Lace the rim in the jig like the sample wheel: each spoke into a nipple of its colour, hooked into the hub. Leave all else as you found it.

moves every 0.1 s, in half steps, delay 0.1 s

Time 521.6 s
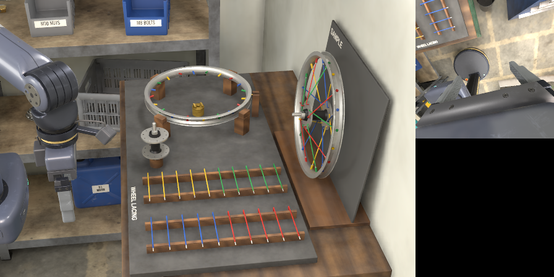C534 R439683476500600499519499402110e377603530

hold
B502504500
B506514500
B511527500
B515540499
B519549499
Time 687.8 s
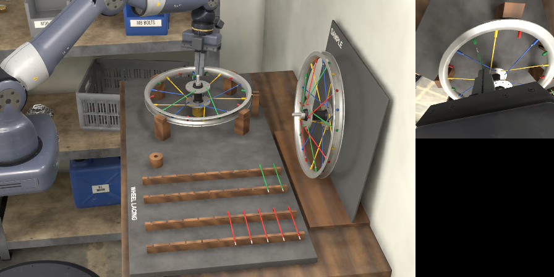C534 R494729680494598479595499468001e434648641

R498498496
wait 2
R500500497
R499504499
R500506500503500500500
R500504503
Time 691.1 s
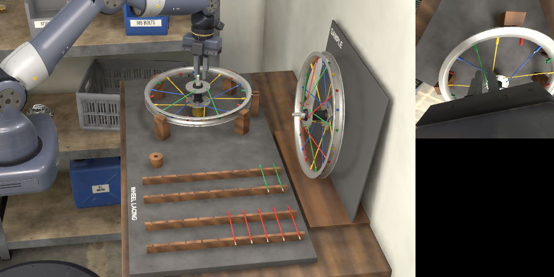C534 R496733682496599488595500468014e434647640

R500468492501502499500
R506454476501510499500
R517452453500524497500
R528462425500542494500
R537476401501558493500
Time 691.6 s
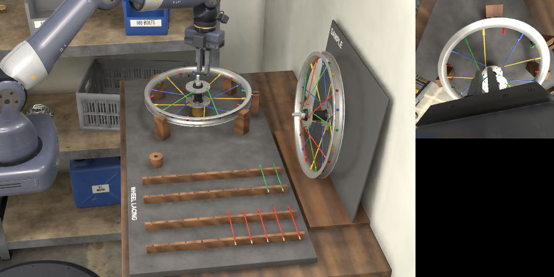C534 R499723673497599489587497451014e434640633

R541490388501570493500
R544502385500580492500
R544510385501586490500
R544516385501590490500
R542520387501592493500
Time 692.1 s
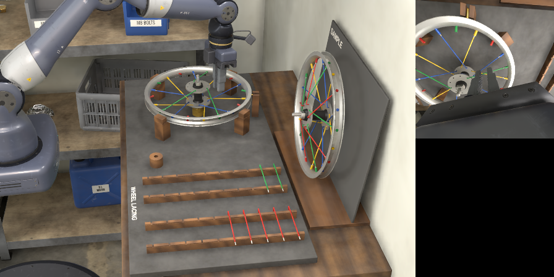C534 R511724642498600493529494405014e438636617

R544522385501594493500
R544524388501594493500
R542524387501594493500
R544524385503592494500
R543524389503588494500
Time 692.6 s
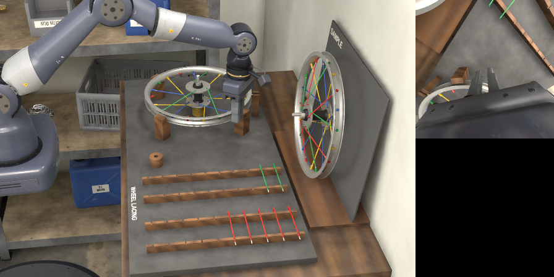C534 R522730614498600496451496413014e444639605

R544526388501586496500
R544526388503580497500
R543524392503572497500
R537524404503560497500
R527526427501542499500
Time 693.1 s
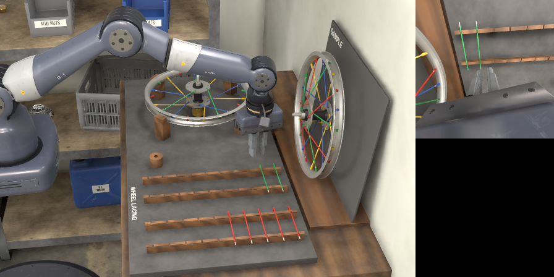C534 R534737584500600500405500470014e453651589

R518530451500526500500
R509524473499514499500
R502510489
hold
hold
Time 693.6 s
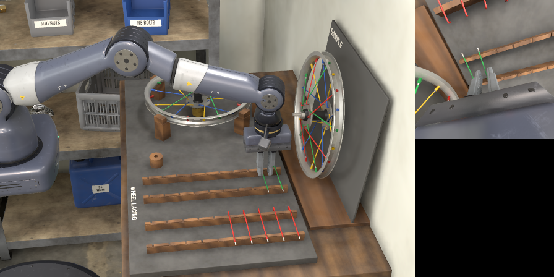C534 R538743574500600500401500487014e457660582

hold
hold
hold
R497498503
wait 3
R497512500
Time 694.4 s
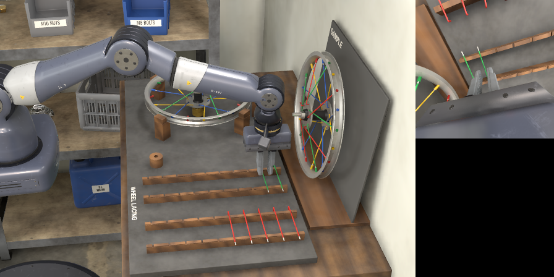C534 R538743575500600500401500487014e456660583

R497526500
R499528499
R500520500501500499500
R497510500
R497502500
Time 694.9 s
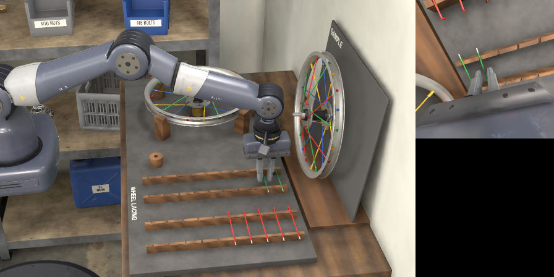C534 R538749575501600500401501487014e457662583

hold
hold
R499498499500500500486
hold
hold
hold
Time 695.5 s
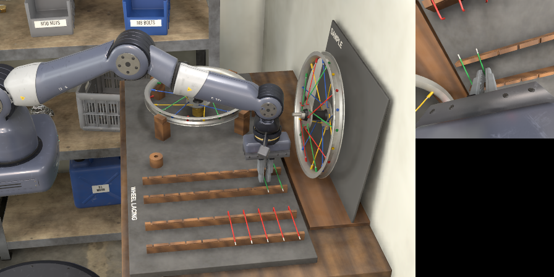C534 R538749575501600500401501487002e457662582

R497494500
R497480503
R495464506500496500500
R482458522499480499500
R468462544497460497500
